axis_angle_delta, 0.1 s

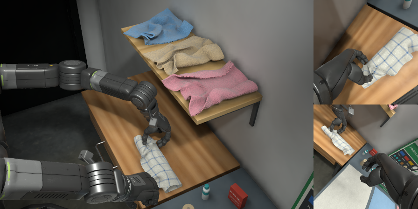R 384 -395 968, 0 0 -100, 98 18 0, 20, tips 15 29 124, 24 64 125, 6 65 125, -10 40 66, -21 39 60. L 559 -110 821, -37 8 -93, -91 19 37, 45, tips 15 -17 124, 23 -77 125, 6 -77 125, -10 -40 66, -21 -39 60. Base. Camera 207 -861 1771, 32 66 -68, 89 -45 -1

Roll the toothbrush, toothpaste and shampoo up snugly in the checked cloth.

right position: 0.0 0.0 0.0; thumb: 0.0 0.1 0.0; index: 0.0 0.0 0.0; middle: 0.0 0.0 0.0; ring: 0.0 -0.1 -0.1; little: 0.0 0.0 0.0
left position: -0.3 0.0 0.3; rotation: 0.11 0.08 -0.99 0.3; gripper: 4.5; thumb: 0.0 0.0 0.0; middle: 0.0 0.0 0.0; ring: 0.0 0.0 -0.1; little: 0.0 0.0 0.0
base: 0.0 0.0 0.0
